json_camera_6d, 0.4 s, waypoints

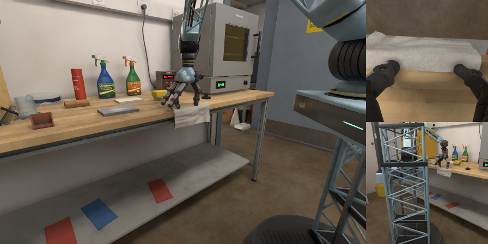R 22 -96 895, 0 95 30, -79 18 -59, 92, tips 0 -59 176, 30 125 157, 0 57 178, -30 124 157. Camera 1053, 0 -95 -30
{"arm": {"position": [0.022, -0.096, 0.895], "rotation": [0.617, 0.242, -0.749, -0.787, 0.184, -0.589], "gripper": 0.092, "thumb": [0.000, -0.059, 0.176], "index": [0.030, 0.125, 0.157], "middle": [0.000, 0.057, 0.178], "ring": [-0.030, 0.124, 0.157]}}

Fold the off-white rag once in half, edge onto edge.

{"arm": {"position": [0.013, -0.094, 0.905], "rotation": [0.619, 0.238, -0.749, -0.785, 0.188, -0.590], "gripper": 0.092, "thumb": [0.000, -0.058, 0.175], "index": [0.030, 0.124, 0.157], "middle": [0.000, 0.057, 0.179], "ring": [-0.030, 0.124, 0.156]}}
